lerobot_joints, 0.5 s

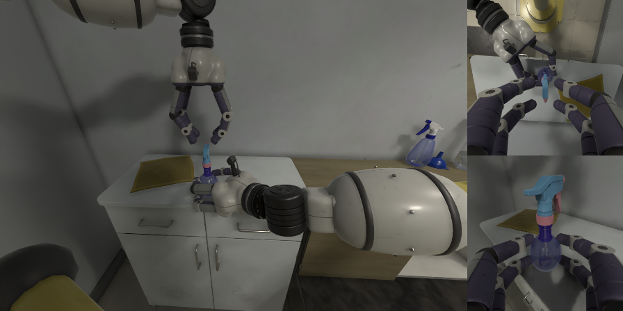R joints 105 8 -101 113 -155 36 -6, 586 355 45, 38 86 -35, 92 -40 0, 51, tips 30 -38 234, 29 39 234, -29 45 234, -29 -44 234. L joints -17 147 39 97 -37 89 152, 592 359 242, 0 0 -100, -45 89 0, 42, tips 30 33 234, 29 -34 234, -29 -34 234, -29 34 235. Torso joints 402. Camera 164 41 431, 80 40 -45, 45 -89 0
{"right_j1.pos": 104.6, "right_j2.pos": 8.1, "right_j3.pos": -100.7, "right_j4.pos": 113.1, "right_j5.pos": -154.8, "right_j6.pos": 35.6, "right_j7.pos": -5.6, "right_grip.pos": 25, "right_thumb_x.pos": 29.6, "right_thumb_y.pos": -37.6, "right_thumb_z.pos": 233.8, "right_index_x.pos": 29.5, "right_index_y.pos": 38.8, "right_index_z.pos": 233.6, "right_middle_x.pos": -29.5, "right_middle_y.pos": 44.5, "right_middle_z.pos": 233.6, "right_ring_x.pos": -29.5, "right_ring_y.pos": -43.9, "right_ring_z.pos": 233.7, "left_j1.pos": -17.4, "left_j2.pos": 146.7, "left_j3.pos": 38.6, "left_j4.pos": 96.8, "left_j5.pos": -37.4, "left_j6.pos": 88.7, "left_j7.pos": 152.5, "left_grip.pos": 21, "left_thumb_x.pos": 29.5, "left_thumb_y.pos": 33.4, "left_thumb_z.pos": 234.5, "left_index_x.pos": 29.5, "left_index_y.pos": -34.5, "left_index_z.pos": 234.3, "left_middle_x.pos": -29.5, "left_middle_y.pos": -33.9, "left_middle_z.pos": 234.3, "left_ring_x.pos": -29.5, "left_ring_y.pos": 33.9, "left_ring_z.pos": 234.6, "t1.pos": 401.8}

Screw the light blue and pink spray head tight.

{"right_j1.pos": 104.6, "right_j2.pos": 8.1, "right_j3.pos": -100.7, "right_j4.pos": 113.1, "right_j5.pos": -154.7, "right_j6.pos": 35.5, "right_j7.pos": -5.5, "right_grip.pos": 18, "right_thumb_x.pos": 29.5, "right_thumb_y.pos": -26.4, "right_thumb_z.pos": 230.6, "right_index_x.pos": 29.5, "right_index_y.pos": 22.6, "right_index_z.pos": 229.2, "right_middle_x.pos": -29.5, "right_middle_y.pos": 26.8, "right_middle_z.pos": 229.5, "right_ring_x.pos": -29.5, "right_ring_y.pos": -26.4, "right_ring_z.pos": 229.5, "left_j1.pos": -21.7, "left_j2.pos": 142.8, "left_j3.pos": 43.4, "left_j4.pos": 99.8, "left_j5.pos": -41.7, "left_j6.pos": 88.7, "left_j7.pos": 157.6, "left_grip.pos": 11, "left_thumb_x.pos": 29.5, "left_thumb_y.pos": 25.5, "left_thumb_z.pos": 232.8, "left_index_x.pos": 29.5, "left_index_y.pos": -24.9, "left_index_z.pos": 232.2, "left_middle_x.pos": -29.5, "left_middle_y.pos": -24.4, "left_middle_z.pos": 232.2, "left_ring_x.pos": -29.5, "left_ring_y.pos": 23.3, "left_ring_z.pos": 232.5, "t1.pos": 401.1}
